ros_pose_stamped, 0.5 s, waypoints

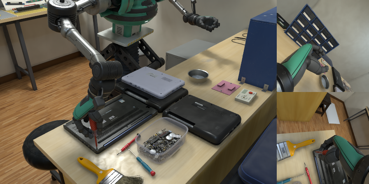R 320 -671 86, 14 19 -97, -83 -51 -22, 10, tips 15 32 124, 23 58 125, 5 56 125, -10 44 56, -22 42 50. L 363 212 207, 37 -93 -2, -93 -36 -3, 42, tips 15 -18 124, 23 -75 126, 6 -75 125, -10 -40 66, -21 -39 60. Base. Camera 765 -1092 584, -47 72 -51, 84 54 -2
right_pose: {position: {x: 0.3197, y: -0.6706, z: 0.0859}, orientation: {x: -0.868, y: 0.483, z: -0.014, w: 0.117}}
right_gripper: {position: 0.0096}
right_thumb: {thumb_x: 0.0149, thumb_y: 0.0325, thumb_z: 0.1241}
right_index: {index_x: 0.0234, index_y: 0.0581, index_z: 0.1253}
right_middle: {middle_x: 0.0054, middle_y: 0.0559, middle_z: 0.1245}
right_ring: {ring_x: -0.0100, ring_y: 0.0438, ring_z: 0.0559}
right_little: {little_x: -0.0216, little_y: 0.0423, little_z: 0.0505}
left_pose: {position: {x: 0.3629, y: 0.2118, z: 0.2067}, orientation: {x: 0.584, y: -0.412, z: 0.585, w: 0.385}}
left_gripper: {position: 0.0418}
left_thumb: {thumb_x: 0.0145, thumb_y: -0.0181, thumb_z: 0.1245}
left_index: {index_x: 0.0232, index_y: -0.0748, index_z: 0.1256}
left_middle: {middle_x: 0.0059, middle_y: -0.0749, middle_z: 0.1254}
left_ring: {ring_x: -0.0102, ring_y: -0.0404, ring_z: 0.0661}
left_little: {little_x: -0.0214, little_y: -0.0388, little_z: 0.0596}
base: {forward: 0.0000, left: 0.0000, turn_left: 0.000}

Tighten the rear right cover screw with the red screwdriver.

right_pose: {position: {x: 0.3193, y: -0.6699, z: 0.0816}, orientation: {x: -0.823, y: 0.556, z: -0.026, w: 0.114}}
right_gripper: {position: 0.0006}
right_thumb: {thumb_x: 0.0153, thumb_y: 0.0536, thumb_z: 0.1170}
right_index: {index_x: 0.0215, index_y: 0.0484, index_z: 0.1217}
right_middle: {middle_x: 0.0053, middle_y: 0.0482, middle_z: 0.1208}
right_ring: {ring_x: -0.0099, ring_y: 0.0436, ring_z: 0.0557}
right_little: {little_x: -0.0212, little_y: 0.0424, little_z: 0.0505}
left_pose: {position: {x: 0.3632, y: 0.2113, z: 0.2067}, orientation: {x: 0.584, y: -0.412, z: 0.584, w: 0.385}}
left_gripper: {position: 0.0420}
left_thumb: {thumb_x: 0.0146, thumb_y: -0.0182, thumb_z: 0.1245}
left_index: {index_x: 0.0232, index_y: -0.0749, index_z: 0.1255}
left_middle: {middle_x: 0.0059, middle_y: -0.0750, middle_z: 0.1254}
left_ring: {ring_x: -0.0102, ring_y: -0.0405, ring_z: 0.0656}
left_little: {little_x: -0.0211, little_y: -0.0388, little_z: 0.0596}
